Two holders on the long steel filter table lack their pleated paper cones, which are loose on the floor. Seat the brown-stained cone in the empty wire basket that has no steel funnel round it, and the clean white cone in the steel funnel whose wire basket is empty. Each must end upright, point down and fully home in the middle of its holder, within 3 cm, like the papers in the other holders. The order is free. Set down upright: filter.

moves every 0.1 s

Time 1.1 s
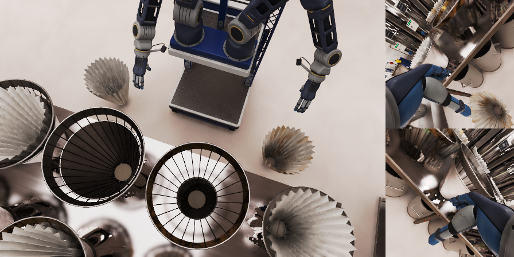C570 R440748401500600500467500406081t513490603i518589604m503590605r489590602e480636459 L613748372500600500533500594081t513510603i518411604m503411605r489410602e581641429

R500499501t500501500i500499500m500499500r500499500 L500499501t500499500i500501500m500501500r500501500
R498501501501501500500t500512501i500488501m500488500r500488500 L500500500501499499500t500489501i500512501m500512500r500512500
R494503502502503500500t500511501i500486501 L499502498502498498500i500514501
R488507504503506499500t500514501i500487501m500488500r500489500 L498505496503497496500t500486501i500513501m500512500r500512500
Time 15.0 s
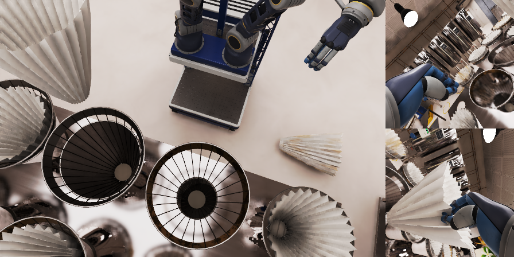C570 R416624399453585477465458416000t511532603i518542605m505545605r489544601e495658435 L567632340467590471556544571000t510465602i519462604m503458605r490452602e575655426

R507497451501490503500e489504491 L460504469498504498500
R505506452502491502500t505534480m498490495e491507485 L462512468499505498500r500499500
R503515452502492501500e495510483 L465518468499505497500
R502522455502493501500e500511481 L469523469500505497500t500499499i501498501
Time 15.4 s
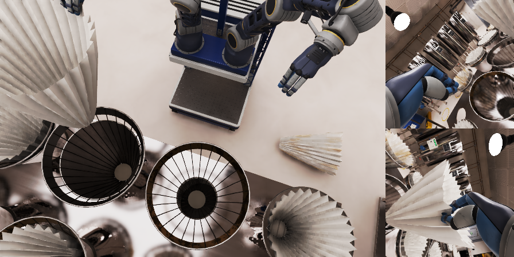C570 R418629377455585474477460411000t511532603i518542605m507545605r489544601e491661430 L551638326468591472562542566000t510465602i519461604m503458605r490451602e571658415

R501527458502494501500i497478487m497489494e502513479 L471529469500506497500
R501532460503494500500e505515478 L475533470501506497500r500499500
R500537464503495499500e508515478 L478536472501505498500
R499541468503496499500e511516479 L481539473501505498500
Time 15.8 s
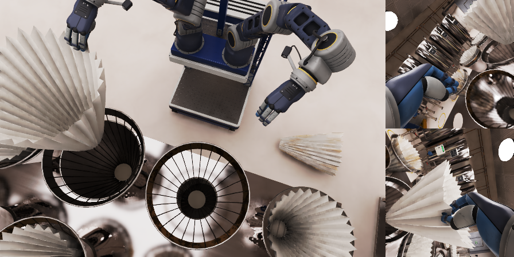C570 R419644360457587474484465408000t511532603i518542605m505545605r489544601e493667421 L540654312470592477569538561000t510464602i520460605m503458605r490450602e568663406

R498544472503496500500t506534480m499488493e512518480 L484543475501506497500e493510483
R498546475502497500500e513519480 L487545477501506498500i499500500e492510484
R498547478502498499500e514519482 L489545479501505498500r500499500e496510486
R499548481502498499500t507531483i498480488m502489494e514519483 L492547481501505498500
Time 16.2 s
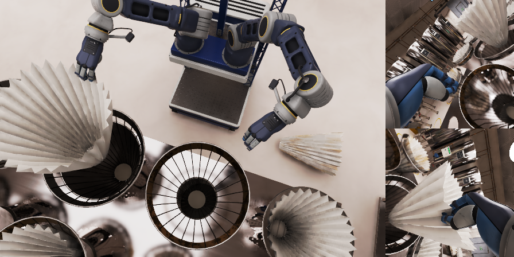C570 R418665348459588476488468406000t511532603i518542605m501544605r489544601e499674412 L535674302471594481576534556000t510464602i519459605m503458605r490450602e566667399

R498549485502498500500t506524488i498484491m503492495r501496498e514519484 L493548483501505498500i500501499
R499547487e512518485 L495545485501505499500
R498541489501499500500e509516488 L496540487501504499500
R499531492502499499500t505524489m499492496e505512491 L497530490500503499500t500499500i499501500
